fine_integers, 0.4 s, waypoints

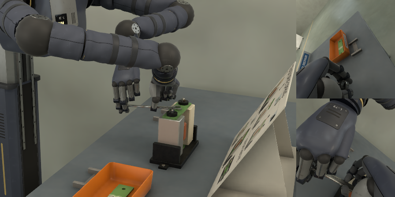R 499 -77 130, -14 4 -99, -37 93 9, 2, tips 18 34 106, 18 58 108, 7 44 67, -10 40 60, -21 39 55. L 419 -111 129, 13 5 -99, -37 93 0, 7, tips 15 -36 125, 24 -58 125, 6 -58 125, -10 -40 66, -22 -39 59. Base. Camera 1103 -1195 585, -46 83 -32, 87 50 3
49917,-7748,12958,5747,-29548,-1061,166,1765,3406,10574,1835,5766,10796,674,4377,6745,-960,4032,5977,-2125,3948,5487,41904,-11066,12910,-5659,29485,442,707,1486,-3565,12474,2374,-5767,12544,601,-5776,12505,-976,-4027,6579,-2163,-3901,5922,0,0,0

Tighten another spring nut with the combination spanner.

49049,-8245,14458,5748,-29550,-1057,35,1773,3706,10471,1930,5454,10646,672,4376,6537,-966,4040,5896,-2120,4045,5360,41037,-11563,14410,-5661,29486,436,721,1435,-3568,12469,2413,-5816,12598,598,-5750,12492,-981,-4043,6571,-2144,-3910,5958,-1,5,-2
